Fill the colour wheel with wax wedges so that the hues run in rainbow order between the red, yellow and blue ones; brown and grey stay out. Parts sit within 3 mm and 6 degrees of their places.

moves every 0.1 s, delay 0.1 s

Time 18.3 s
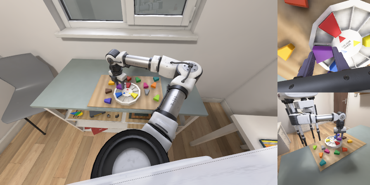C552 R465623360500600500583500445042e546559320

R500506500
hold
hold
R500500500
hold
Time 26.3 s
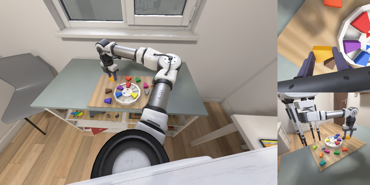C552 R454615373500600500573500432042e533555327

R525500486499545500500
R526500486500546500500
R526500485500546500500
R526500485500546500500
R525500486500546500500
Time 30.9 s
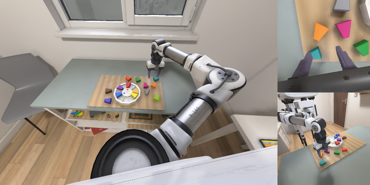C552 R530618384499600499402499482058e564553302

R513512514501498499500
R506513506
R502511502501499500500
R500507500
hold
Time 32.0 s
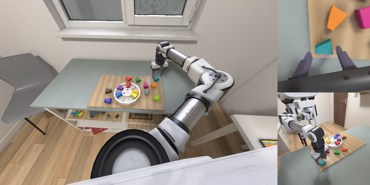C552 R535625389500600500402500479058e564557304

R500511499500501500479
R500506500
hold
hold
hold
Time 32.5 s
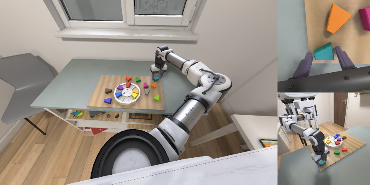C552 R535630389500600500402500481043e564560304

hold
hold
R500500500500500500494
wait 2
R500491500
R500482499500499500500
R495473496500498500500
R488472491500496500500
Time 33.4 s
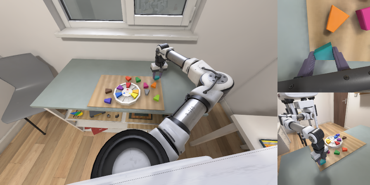C552 R534624388500600500402500479042e564557303

R476474482500492500500
R466480473499488500500
R455487466499485500500
R450493462499483500500
R447497459500482500500
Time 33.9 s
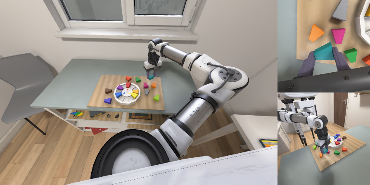C552 R516615374500600500409500459042e565549299

R446499459500481500500
R446500459499481501500
R446500459499481501500
R446500459499482501500e489501514
R447500460499482500500
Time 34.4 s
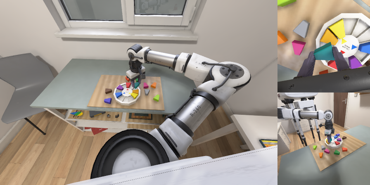C552 R489614353500600500427500431042e562547302

R451501463499484500500
R458503468500486500500
R470504477500490501500
R481505486500493501500
R491506494
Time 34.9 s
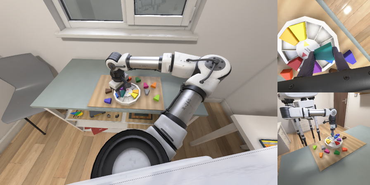C552 R470616339500600500444500417042e555547310

R497506498
R500504500
hold
hold
hold
R501503501
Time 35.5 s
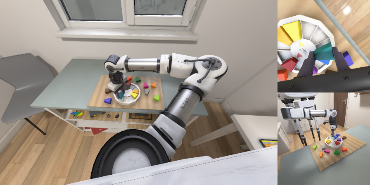C552 R469618339500600500445500417042e554547310

R501507501
R500512500
R500515500
R500515500
R500512500500500500516
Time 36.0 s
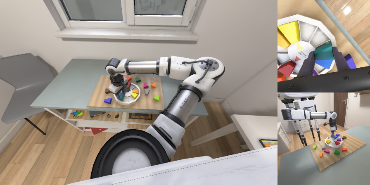C552 R470623339500600500445500417042e554550311

hold
R500502500
hold
hold
hold
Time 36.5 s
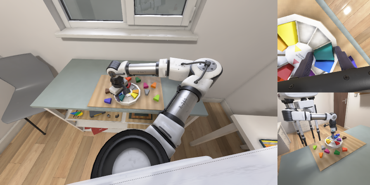C552 R470625339500600500445500417058e554551312

hold
hold
R500491500
R499483500
R496481500500504500500
R491485499500511500500
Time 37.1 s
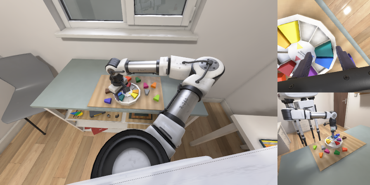C552 R469620339500600500443500418058e554548311

R483492497500521500500
R475497496500531500500
R467500495499539500500
R463500494499544500500e471503522
R465502494500543500500e472510522
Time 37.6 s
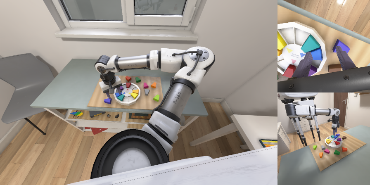C552 R458618337500600500411500454058e546543316

R470504495500537500500
R479508497500527500500
R486511498500517500500
R494513499500508500500
R498512500
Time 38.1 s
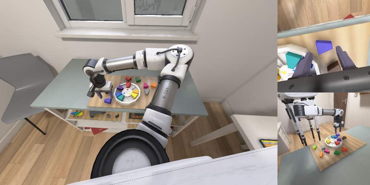C552 R446622335501600500400501503058e533546325

R500507500
hold
R500500500
hold
R500501500
R500507499500501500500
R500514499
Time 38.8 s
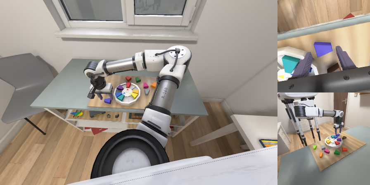C552 R446624335500600500400500503058e533547325

R500515500
R500511500500500501479
R500506500
hold
hold
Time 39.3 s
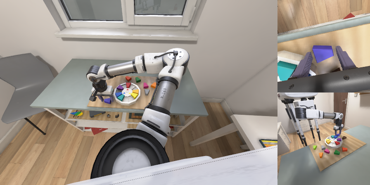C552 R446630335500600500400500504058e533549326

hold
hold
hold
R500500500500500499494
hold
hold
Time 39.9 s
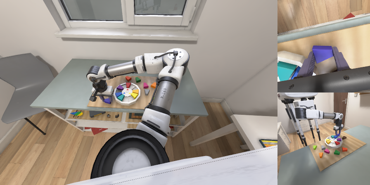C552 R446630335500600500400500504042e532549326

R500491500
R500482500
R501474501500495500500
R502472502500489501500
R504473504500479500500
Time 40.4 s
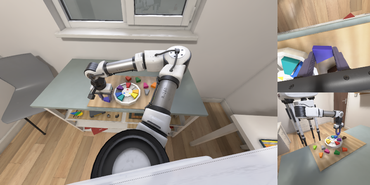C552 R446622335500600500400500499042e534545324

R506477506500469500500
R508487508500460500500
R509496509500454500500
R509500509500451500500
R509500510500451500500
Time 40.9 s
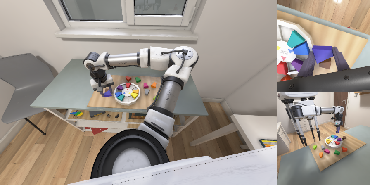C552 R449614339500600500421500439042e538548323

R509500510501452500500
R509500509501452500500
R510500509500451500500
R510500509500451500500
R509500510500451500500
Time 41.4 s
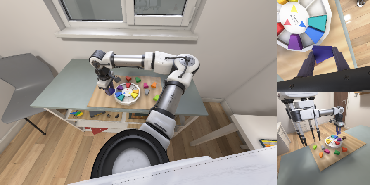C552 R454614344500600500495500400042e542555322

R509500510501451500500
R509500509501451500500
R510500509500451499500
R510500509500451499500
R509500509500452500500
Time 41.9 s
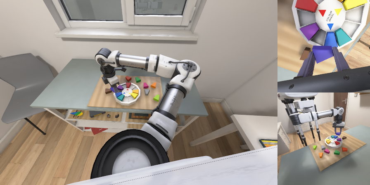C552 R459614349500600500573500431042e545560321

R508501508500456500500
R507502507500462500500
R505504506500473500500
R504505504500483500500
R502506501500492500500
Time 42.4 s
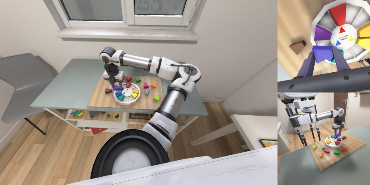C552 R463615352500600500599500489042e547563321

R501506500501497500500
hold
R500501500500500500500
hold
R499500500
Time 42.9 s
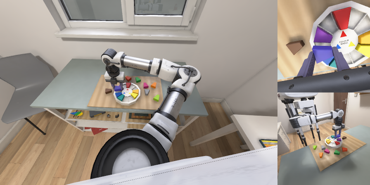C552 R463617352500600500600500494042e547564320

R499501500
R499504500
R499507500
R499512500e500510501
R500516500
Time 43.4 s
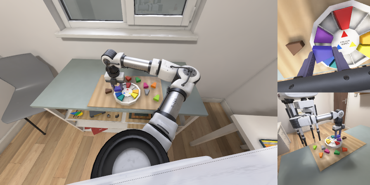C552 R463619352500600500600500494042e547565321

R500516500
R500512500500499500516
hold
R500503500500500500500
hold
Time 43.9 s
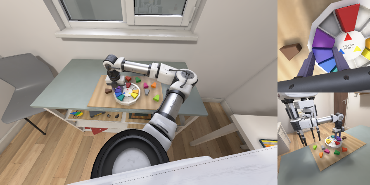C552 R463625352500600500600500495042e547569321

hold
hold
hold
hold
R500491500
R500483501
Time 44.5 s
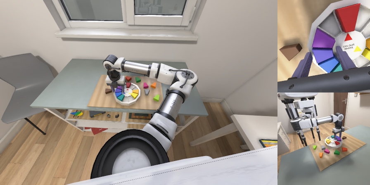C552 R463624352500600500600500495058e547568321

R504480504500504500500
R509484509500508500500
R518491519500516500500
R526497528500524500500
R534500536500531500500
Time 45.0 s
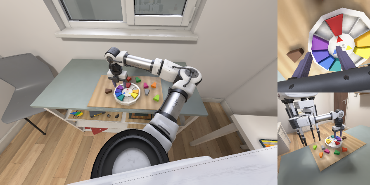C552 R469618360500600500596500473058e549565319

R539500540500535500500
R541500542500536500500
R540500542500536500500
R536501538500533500500
R531504533501529499500
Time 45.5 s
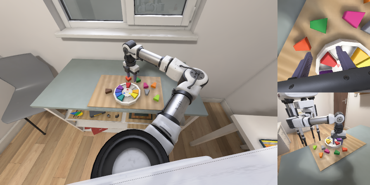C552 R489618380499600499563500422058e552564316

R522508524501520499500
R514512515501512500500
R506513507500506500500
R503512502
R499507500
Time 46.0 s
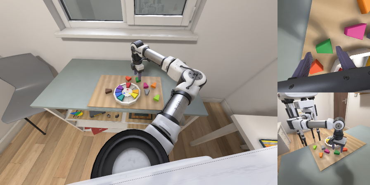C552 R496623387500600499544499410058e552566317

hold
R499500500
hold
R500502500
R500508499
R501514499500499500500
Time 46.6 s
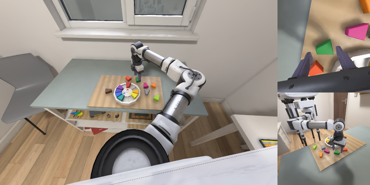C552 R496624387500600500545500411058e552567317

R501515500
R501511500500500500479
R500506500
hold
hold
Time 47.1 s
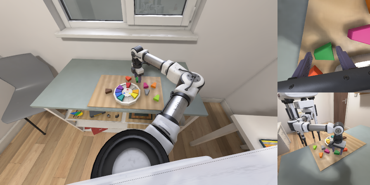C552 R496630387500600500545500411058e552569317

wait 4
R500500500500500500494
hold
hold
R500491500
R500482499
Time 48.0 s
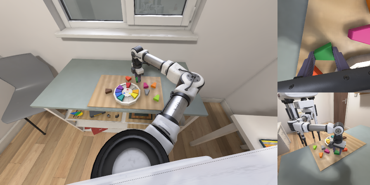C552 R496629387500600500545500411042e552569317

R498474494501502500500
R495472486500504500500e505490495
R489474473500508500500
R485480460499512500500
R481487449499515500500
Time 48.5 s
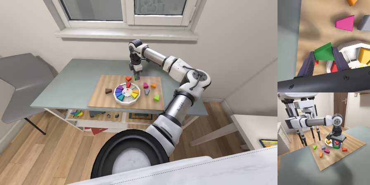C552 R493617379500600501538501407042e554564315

R478493442499517500500
R477497438499518500500
R476499438499518500500
R479501444499517501500
R482503452499515501500
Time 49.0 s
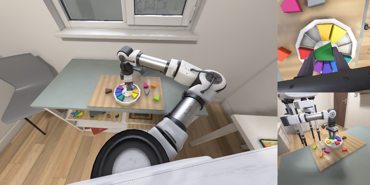C552 R481614347500600501506501400042e561559307

R487505465499511500500
R491506478499506500500
R495506490499503500500
R498506497
hold
